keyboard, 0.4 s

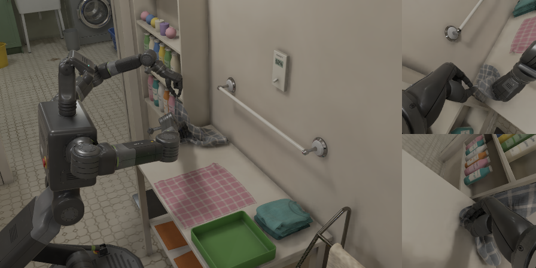R -129 1085 1800, 33 94 12, -9 -10 99, 0, tips 16 43 121, 21 58 124, 4 59 124, -12 58 122, -28 60 109. L -139 863 1861, 14 99 -2, -98 14 16, 0, tips 15 -40 123, 16 -54 124, 6 -45 63, -10 -43 56, -22 -42 51. Base. Camera 1841, -1 50 86, 100 2 0

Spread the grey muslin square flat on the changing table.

R> w2 i1 thumb 0 2 -1 index 0 -1 0 middle 0 -1 0 ring 0 -1 0 little 0 -2 0
